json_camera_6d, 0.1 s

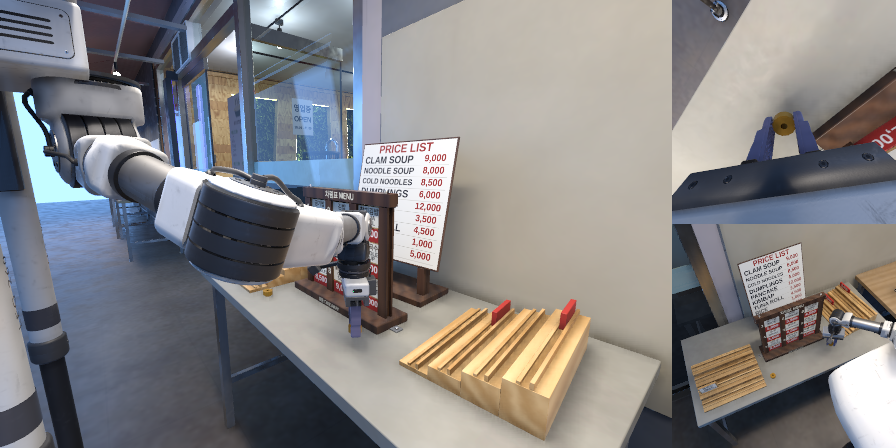R 41 224 687, 2 98 18, -6 -18 98, 27. Base. Camera 391, -1 -98 -18
{"arm": {"position": [0.041, 0.224, 0.687], "rotation": [-0.998, 0.032, -0.052, -0.057, -0.183, 0.981], "gripper": 0.027}, "base": [0.000, 0.000, 0.000]}

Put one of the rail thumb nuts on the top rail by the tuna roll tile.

{"arm": {"position": [0.040, 0.160, 0.676], "rotation": [-0.998, 0.032, -0.053, -0.058, -0.184, 0.981], "gripper": 0.000}, "base": [0.000, 0.000, 0.000]}
